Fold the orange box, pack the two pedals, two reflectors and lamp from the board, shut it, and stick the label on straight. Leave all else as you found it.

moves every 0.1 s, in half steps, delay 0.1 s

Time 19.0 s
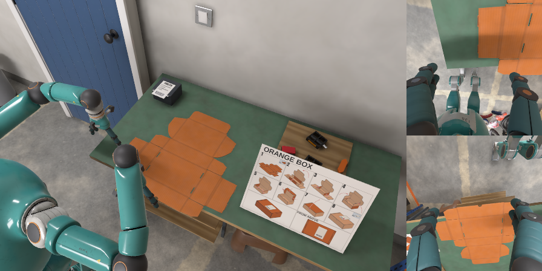C552 R446738371500600501416500555126t500425646i512574647m488574647e453714304 L399754444499600500584501445126t500575645i512426647m488426647e335717474

hold
B500499500
B500496501
B500492502
B501487503
B501483504
B501479505
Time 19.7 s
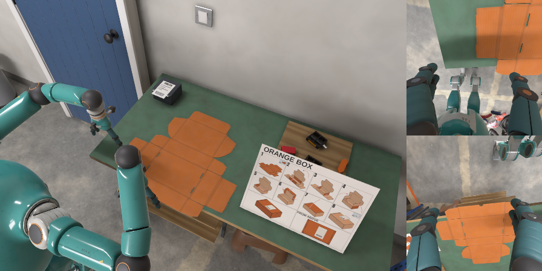C552 R450737370500600501416500554126t500425646i512574647m488574647e458714303 L402754443499600500584500446126t500575645i512426647m488426647e338717472

B501476505
B502473506
B502470507
B502468507
B501466508
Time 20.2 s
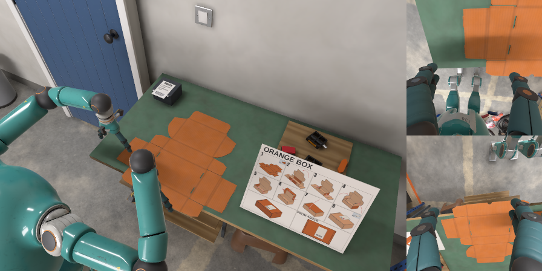C552 R462738366500600501415500552126t500425646i512574647m488574647e472714299 L412754437499600500585500448126t500575645i512426647m488426647e349717465

B502464508
B502462509
B502461509
B502461509
B502462508
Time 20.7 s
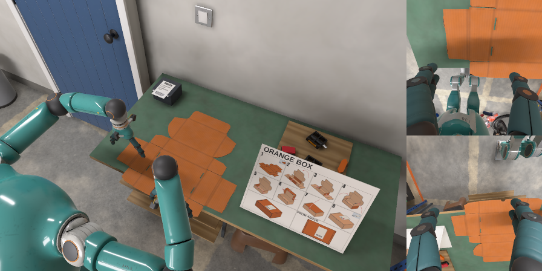C552 R479738360500600501413500550126t500425646i512574647m488574647e491714293 L427754430499600500587501450126t500575645i512426647m488426647e363717455

B502462508
B502463509
B502465509
B502467508
B502469507
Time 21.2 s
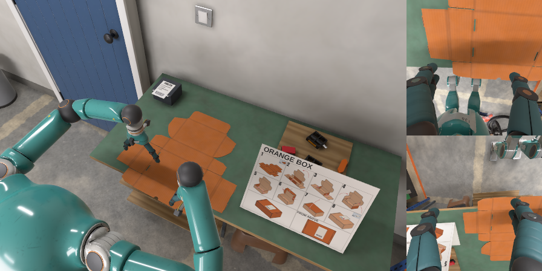C552 R496738355500600501412500547126t500425646i512574647m488574647e510714289 L442754423499600500588501453126t500575645i512426647m488426647e376717447

B501471506
B501474505
B501478505
B501482504
B501485504
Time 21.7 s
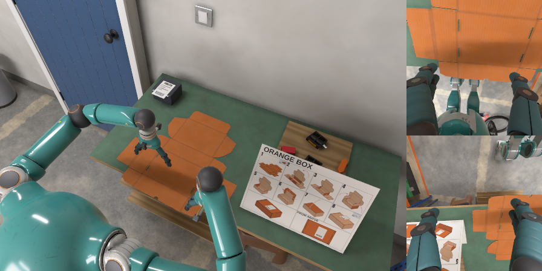C552 R508738352500600501411499545126t500425646i512574647m488574647e523714286 L453754419499600500589501455126t500575645i512426647m488426647e386717441

B501489503
B500494501
hold
hold
hold
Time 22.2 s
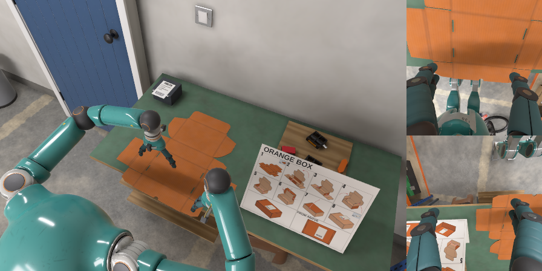C552 R511738351500600501410500544126t500425646i512574647m488574647e526714286 L456754418499600500590501456126t500575645i512426647m488426647e388717440

hold
hold
hold
Rt500501500i500499500m500499500 L499502504500494500500t500499500i500501500m500501500
Rt500509500i500491500m500491500e500500500 L494508522500462498500t500491500i500509500m500509500e475474509
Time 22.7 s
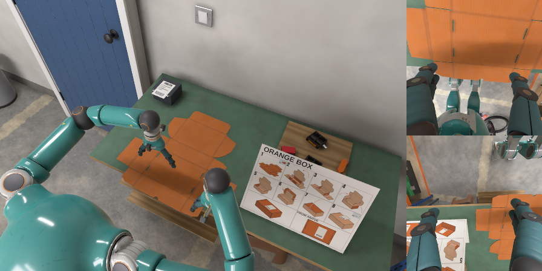C552 R511738351500600501410500544126t500425646i512574647m488574647e526714286 L456754418499600500590501456126t500575645i512426647m488426647e388717440

Rt500512500i500488500m500488500 L488516541501428496500t500488500i500512500m500512500e458460517
Rt500511500i500489500m500489500 L484518552501410494500t500489500i500511500m500511500e455478519
Rt500508499i500490499m500490499 L484522552498408492500t500492500i500511500m500511500e461500520
Rt500507500i500489500m500489500 L486522552498408492500t500493500i500511500m500511500e465508517
Rt500506500i500489500m500489500 L486520552499408494500t500494500i500511500m500511500e466504515
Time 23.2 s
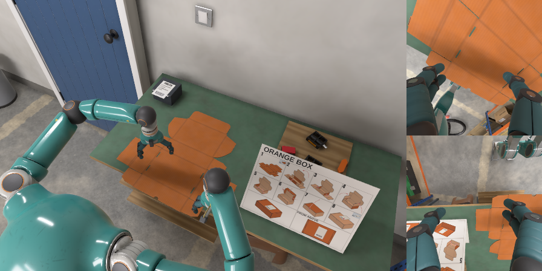C552 R511738351500600501410500544101t500440646i512558647m488558647e526714286 L453759429504600501597496524102t500561646i512442647m488442647e378713445

Rt500506500i500495500m500495500 L484520552496408493500t500494500i500504500m500504500
Rt500507500i500496500m500496500 L484520552496408493500t500494500i500504500m500504500
Rt500503500i500500499m500500499 L486520552494408493500t500495500i500499500m500499500
Rt500503501i500493500m500493500 L486522552494408491500t500497500i500507500m500507500
Rt500500499i500498500m500498500 L486522552494408491500t500500499i500503500m500503500
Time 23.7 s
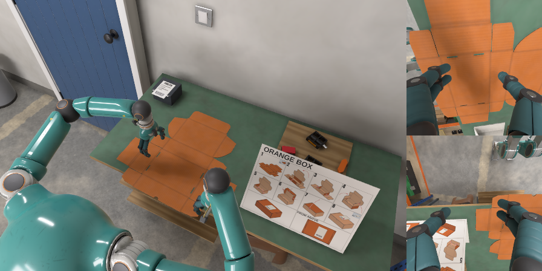C552 R511738351500600501410500544085t500447646i512550646m488550646e526714286 L449764443508600502545494589086t500552646i512449647m488449647e370715448

Rt500501499i500498500m500498500 L484520552492408491500t500499500i500500499m500500499
Rt500513499i500492500m500492500 L484520550490408490500t500488500i500508500m500508500
Rt500503500i500501500m500501500 L484522550490408490500t500497500i500499500m500499500
L484522552490408490500t500493500i500506500m500506500
L486520552490410490500t500504500i500497500m500497500
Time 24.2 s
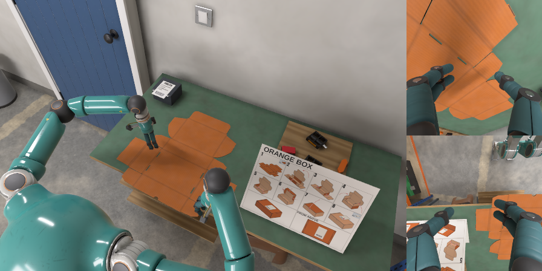C552 R511738351500600501410500544073t500454645i512544647m488544647e526714286 L445770457513599504462501592074t500546646i512455647m488455647e362719450

L484520552488410490500
L485518548488416490500
L491512528493446493500i500498500m500498500
L498504511
L500500500
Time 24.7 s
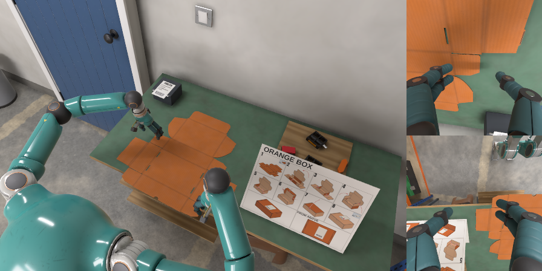C552 R511738351500600501410500544079t500451645i512547647m488547647e526714286 L442774468517598506414512549079t500549646i512453647m488453647e359722451

hold
L500500500500500500500
hold
R502502502
R503504505502502502500
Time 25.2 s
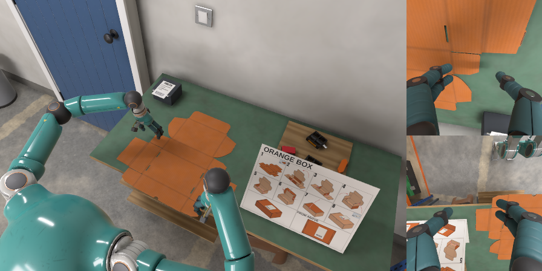C552 R511738351500600501410500544079t500451645i512547647m488547647e526714286 L442774468517598506414512549079t500549646i512453647m488453647e359722451

R506506507502504502500
R508508509503504504500e504514501
R508510511505506503500e505518505
R509512514507506503500e505518503
R510516518507506505500e505520503
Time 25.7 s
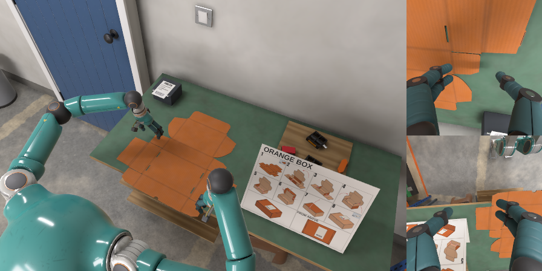C552 R513740353498600504412496548079t500451645i512547647m488547647e526717286 L442774468517598506414512549079t500549646i512453647m488453647e359722451

R511516522507506505500e506520509
R511518524507506505500e506520509
R512520528507506507500e507522513
R510524531507508507500e507524515
R509524535507508507500e508526521
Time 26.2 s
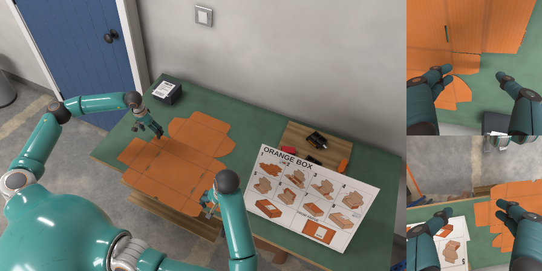C552 R516745360493599510416489552079t500451645i512547647m488547647e528723289 L442774468517598506414512549079t500549646i512453647m488453647e359722451

R508524539507506507500e509526525
R507526544507504507500e510530527 Le500504500
R504526548509504506500e510526529
R500526551507502507500e509526533 Le500504500
R497524554507502505500e510524539 Le500506500
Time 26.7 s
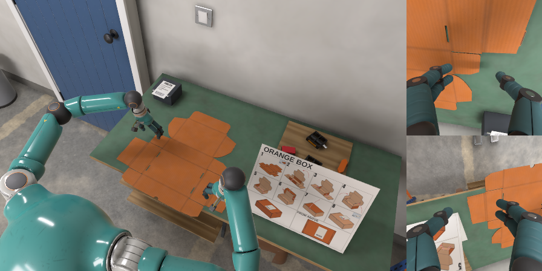C552 R518751372487598517419480555079t500451645i512547647m488547647e531730296 L442774468517598506414512549079t500549646i512453647m488453647e359723451

R494522558507502503500e509520543
R492522559507500503500e507516545
R488520560e507518545
R486518560504498501500e506510548
R483516559504498499500e504506550
